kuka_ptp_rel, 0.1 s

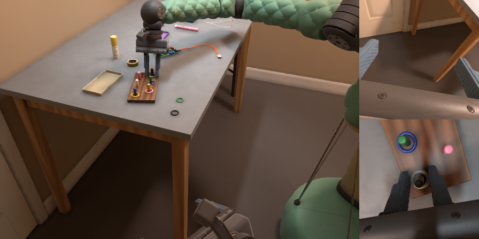R joints -44 76 53 113 -86 84 -33, 562 -662 29, 24 24 -94, 71 -71 0, 27. L joints 51 7 -18 88 76 -90 140, 890 -34 140, 9 -88 -47, -100 -9 -2, 110. Torso joints 461. Camera 1052 210 591, -45 -64 -62, -82 58 0

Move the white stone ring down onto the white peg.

R: PTP_REL {A1 0.52, A2 0.01, A3 0.41, A4 -0.19, A5 0.81, A6 0.65, A7 -0.49}
R: GRIP(22.2)
